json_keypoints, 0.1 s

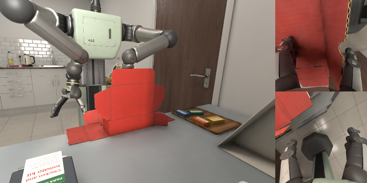R 306 -218 854, 19 -17 -97, -43 -90 7, 126, tips 0 -76 145, 23 74 147, 0 74 147, -23 74 147. L 409 49 837, 1 0 -100, -97 24 -1, 126, tips 0 76 145, 23 -74 146, 0 -75 146, -23 -74 147. Base. Camera 1074 -290 1146, -83 50 -22, 51 86 3
{"right": {"points": [282.9, -197.4, 970.0, 337.2, -152.0, 848.6, 274.0, -283.3, 859.2], "thumb": [0.0, -75.5, 144.7], "index": [23.0, 74.0, 146.8], "middle": [0.0, 74.1, 146.6], "ring": [-23.0, 74.4, 146.7]}, "left": {"points": [408.2, 49.1, 956.9, 338.0, 66.7, 836.5, 479.9, 32.1, 837.3], "thumb": [0.0, 75.8, 145.0], "index": [23.0, -74.5, 146.3], "middle": [0.0, -74.6, 146.3], "ring": [-23.0, -74.0, 146.7]}, "base": [0.0, 0.0, 0.000]}

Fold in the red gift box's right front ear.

{"right": {"points": [283.5, -203.1, 968.8, 337.5, -156.7, 847.6, 276.8, -289.2, 857.9], "thumb": [0.0, -75.4, 145.4], "index": [23.0, 73.8, 147.0], "middle": [0.0, 73.7, 147.1], "ring": [-23.0, 74.3, 146.7]}, "left": {"points": [409.3, 61.4, 944.6, 341.4, 89.3, 824.8, 476.7, 34.1, 824.4], "thumb": [0.0, 75.7, 145.1], "index": [23.0, -73.8, 146.6], "middle": [0.0, -74.3, 146.5], "ring": [-23.0, -73.8, 146.9]}}
